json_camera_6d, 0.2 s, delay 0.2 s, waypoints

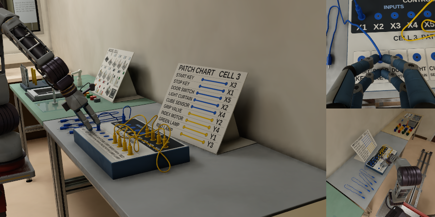R -268 61 1639, 48 79 38, 41 18 -89, 2, tips 19 -9 146, 18 9 146, -18 6 146, -18 -6 146. Base. Camera 510, -6 -97 -23
{"arm": {"position": [-0.268, 0.061, 1.639], "rotation": [0.773, -0.588, 0.239, 0.413, 0.181, -0.892], "gripper": 0.002, "thumb": [0.019, -0.009, 0.146], "index": [0.018, 0.009, 0.146], "middle": [-0.018, 0.006, 0.146], "ring": [-0.018, -0.006, 0.146]}, "base": [0.000, 0.000, 0.000]}

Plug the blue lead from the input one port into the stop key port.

{"arm": {"position": [-0.267, 0.060, 1.640], "rotation": [0.782, -0.573, 0.243, 0.411, 0.181, -0.894], "gripper": 0.016, "thumb": [0.019, -0.017, 0.147], "index": [0.018, 0.017, 0.147], "middle": [-0.018, 0.017, 0.147], "ring": [-0.018, -0.017, 0.147]}, "base": [0.000, 0.001, 0.000]}
